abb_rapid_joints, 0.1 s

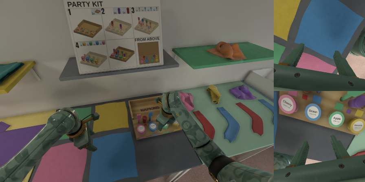R joints 19 17 -16 105 139 150 110, 408 -235 149, 1 -1 -100, 49 -87 1, 54. L joints 30 31 -42 112 89 -120 14, 389 143 172, 4 -21 -98, -98 -21 0, 74. Torso joints 445. Base. Head -12 42. Camera 116 -17 709, 73 -16 -67, -21 -98 0
T_ROB_R: MoveAbsJ [18.5,16.8,-16.3,104.9,139.4,150.2,109.6], vmax, fine, tool0;
T_ROB_R: g_MoveTo 54.4;
T_ROB_L: MoveAbsJ [29.6,30.9,-41.7,111.5,89.5,-120.3,13.8], vmax, fine, tool0;
T_ROB_L: g_MoveTo 73.8;
Set_torso [445.0];
Set_base [0.0,0.0,0.0];
Set_head [-12.1,42.0];

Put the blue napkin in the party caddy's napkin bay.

T_ROB_R: MoveAbsJ [20.3,16.8,-21.8,105.9,139.6,152.4,105.9], vmax, fine, tool0;
T_ROB_R: g_MoveTo 51.4;
T_ROB_L: MoveAbsJ [30.4,31.5,-42.8,111.9,90.6,-122.0,14.2], vmax, fine, tool0;
T_ROB_L: g_MoveTo 69.8;
Set_base [-0.1,0.0,0.0];
